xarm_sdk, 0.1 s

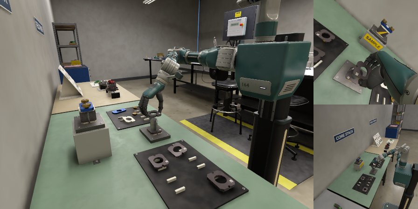R 453 -226 108, 1 2 -100, 100 1 1, 51, tips 15 13 124, 21 79 125, 4 79 125, -13 78 122, -28 75 109. Base. Camera 781 460 390, -43 -85 -31, -89 46 -3
arm.set_servo_cartesian([452.5, -226.3, 107.7, 179.6, -1.1, 90.8])
arm.set_gripper_position(454)
arm.move_thumb(14.8, 12.8, 124.3)
arm.move_index(20.8, 79.2, 125.0)
arm.move_middle(4.0, 78.9, 125.4)
arm.move_ring(-12.6, 78.4, 122.0)
arm.move_little(-27.7, 75.0, 109.2)
base.move(0.0, 0.0, 0.0)

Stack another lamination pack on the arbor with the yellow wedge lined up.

arm.set_servo_cartesian([452.3, -226.2, 106.0, 179.7, -1.1, 90.6])
arm.set_gripper_position(321)
arm.move_thumb(13.8, 28.0, 122.3)
arm.move_index(20.7, 72.8, 124.4)
arm.move_middle(4.1, 72.3, 124.3)
arm.move_ring(-12.8, 75.0, 121.0)
arm.move_little(-27.7, 74.8, 109.1)
base.move(0.0, 0.1, 0.0)
